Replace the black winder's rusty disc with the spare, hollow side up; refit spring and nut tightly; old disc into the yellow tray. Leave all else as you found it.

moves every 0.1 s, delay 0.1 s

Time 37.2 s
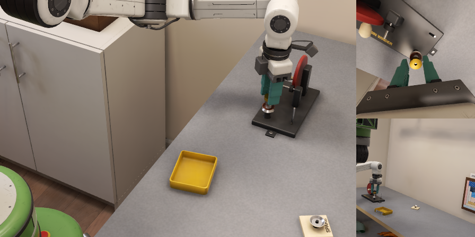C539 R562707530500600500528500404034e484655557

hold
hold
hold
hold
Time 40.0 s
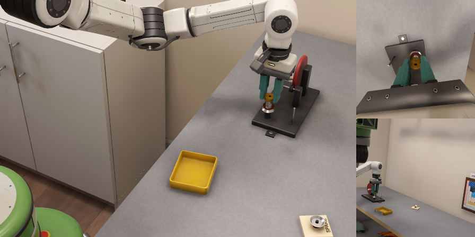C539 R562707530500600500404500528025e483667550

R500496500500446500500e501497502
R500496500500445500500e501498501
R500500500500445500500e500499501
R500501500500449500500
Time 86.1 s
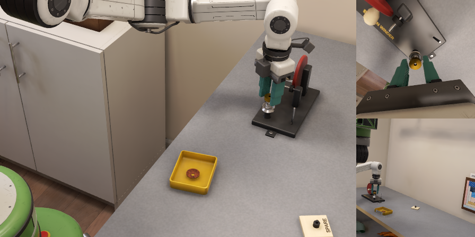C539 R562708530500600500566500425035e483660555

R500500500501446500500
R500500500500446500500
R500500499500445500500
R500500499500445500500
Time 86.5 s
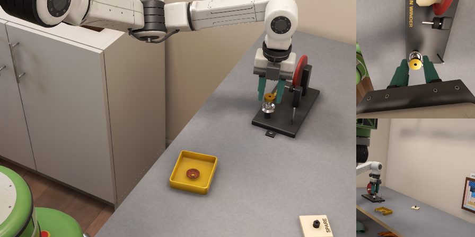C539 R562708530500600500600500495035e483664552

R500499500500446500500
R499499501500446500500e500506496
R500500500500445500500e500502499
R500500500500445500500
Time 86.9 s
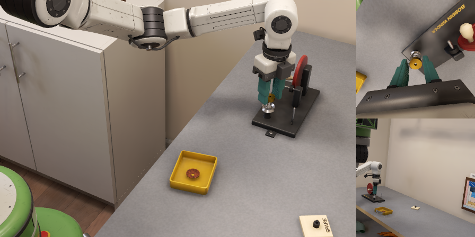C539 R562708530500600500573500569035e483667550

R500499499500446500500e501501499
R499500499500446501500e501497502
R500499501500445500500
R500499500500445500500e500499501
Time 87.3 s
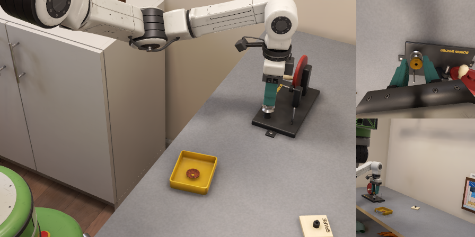C539 R562708531500600500490500600035e483667549

R500500499500446500500e500497502
R500499501500446500500e500498501
R499500500500446500500e500499501
R500500500500445500500
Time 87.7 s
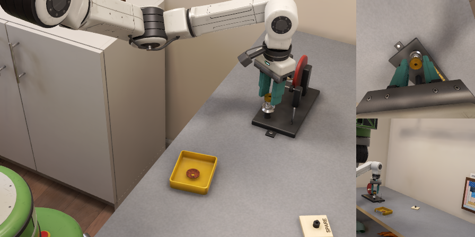C539 R562707530500600500429500570035e483667550

R500499500500445500500e500501499
R500500499500446500500e500500500
R500499500500446500500e500498502
R500500500500445500500e500500500
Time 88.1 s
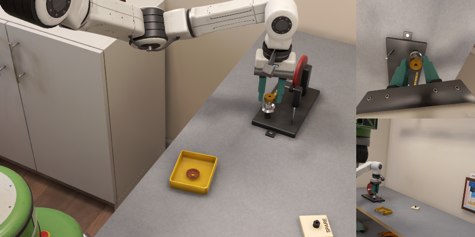C539 R562708530500600500400500497035e483667550

R499499500500445500500e499500500
R499500500500447500500
R500500500500464500500
R500500499500485500500
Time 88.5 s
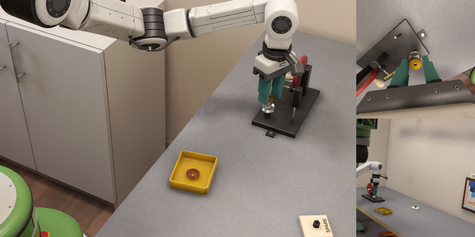C539 R562708530500600500430500428035e483668548

R500499500
hold
R500500500500500500465
hold
hold
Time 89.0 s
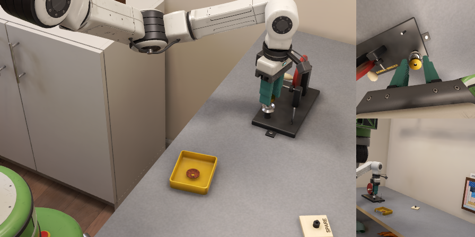C539 R562708530500600500435500424035e483668548

hold
hold
hold
R499499500500502500500
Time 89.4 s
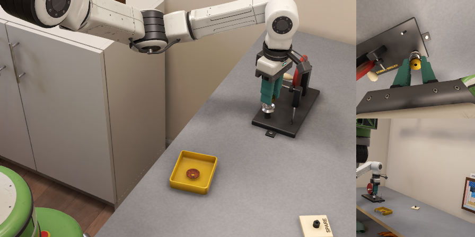C539 R562708530500600500435500424026e483668548

R499499500500518500500
R499499500500539500500
R499499500500551500500
R499499500500554500500
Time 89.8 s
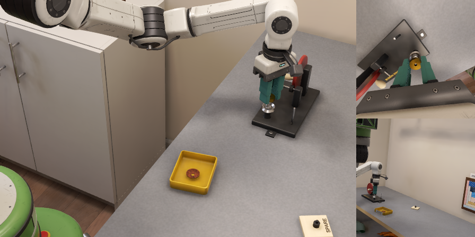C539 R562708530500600500408500461026e483665551

R500499500500554500500
R500499500500554500500
R500499500500554500500
R500499500500554500500
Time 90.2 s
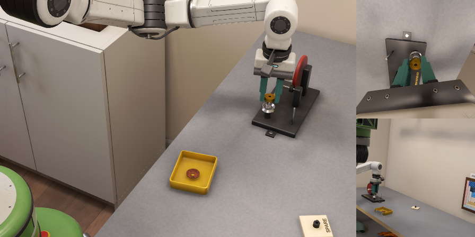C539 R562708530500600500408500539026e483659555

R500499500500554500500e501490506
R500499500500554500500e500498501
R500499500500553500500e500500500
R500499500500553500500e500502499
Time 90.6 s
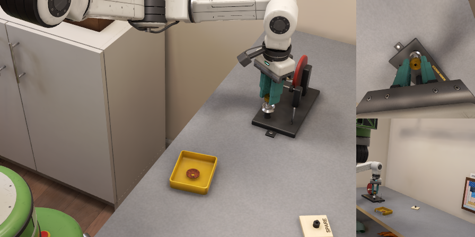C539 R562708530500600500463500593026e483657557

R500499500500554500500e501500500
R500500499500554500500e501499500
R500500499500554500500e501499500
R500500499500554500500e501500499
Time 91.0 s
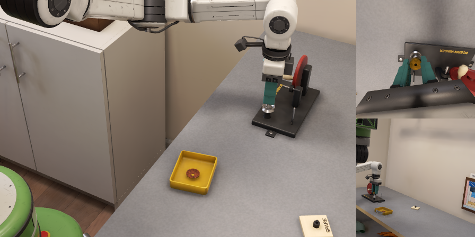C539 R562708531500600500540500592026e483657557

R500500499500554500500e501501499
R500500499500554500500e501498501
R500500499500554500500e501501499
R500500499500554500500e501500499
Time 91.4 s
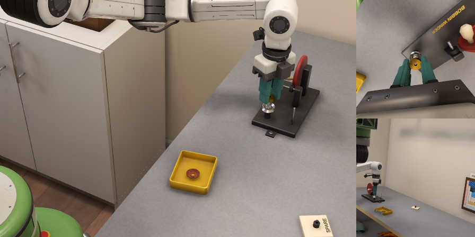C539 R562708531500600500594500535026e483657557

R500500499500554500500e501502498
R500500499500554500500
R500500499500554500500e501501499
R500500499500554500500e500502499
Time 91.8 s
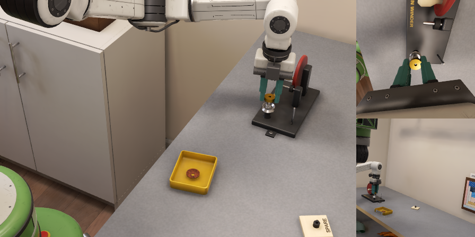C539 R562708531500600500591500458026e483657557

R499500499500554500500e500500500
R499500499500552500500e500500500
R499500499500536500500
R499500499500515500500
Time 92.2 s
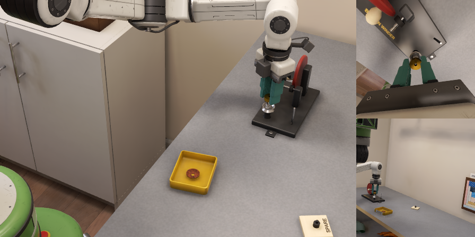C539 R562708531500600500543500410026e483657557

hold
hold
R499500499500500500510
R499500499500500500509
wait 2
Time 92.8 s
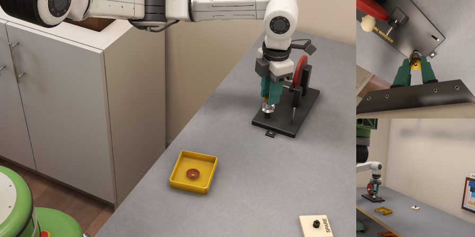C539 R562708530500600500540500408028e483656557

hold
hold
R500499500500491500500
R500499500500471500500e500508495
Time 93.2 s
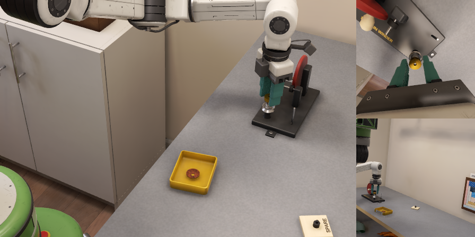C539 R562708530500600500541500409035e483657557

R500500500500453500500
R500500500500446500500
R500499500500446500500e500513491
R500500500500446500500
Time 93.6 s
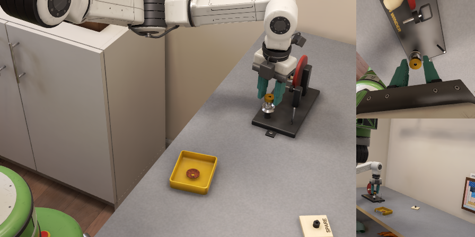C539 R562708530500600500589500454035e483662554

R500500500500446500500
R500500500500445500500e500513489
R500500500500445500500e500510492
R499500500500446501500
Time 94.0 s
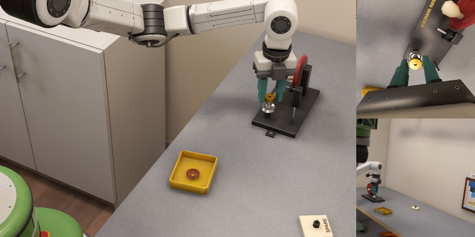C539 R562708530500600500594500533035e483667550

R500499500500446500500e501499500
R500500499500446500500
R500499500500445500500e500498502
R499500499500445500500e501497503
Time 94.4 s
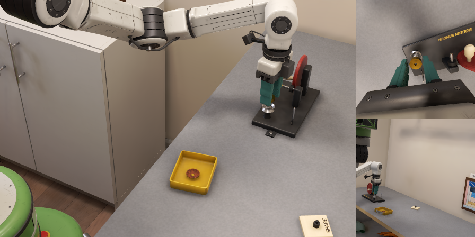C539 R562708530500600500542500591035e483667549

R499499501500445500500
R500500500500446500500e501501498
R500500499500446501500e501500499
R500499500500446500500e501497502
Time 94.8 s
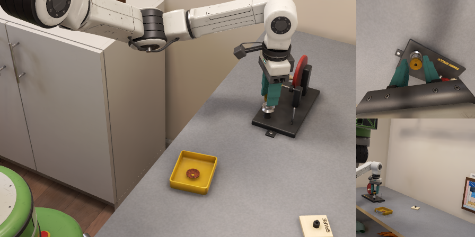C539 R562708530500600500464500593035e483667549

R500500500500445500500
R500499501500445500500e500499500
R499500499500446500500e500498502
R500499501500446500500e500498502
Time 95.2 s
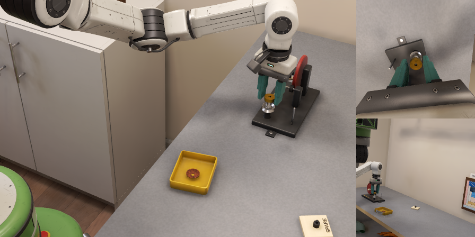C539 R562708530500600500408500538035e483667550

R500500500500445500500e500499501
R500500500500445500500
R500500500500446500500e499501499
R500500499500446500500
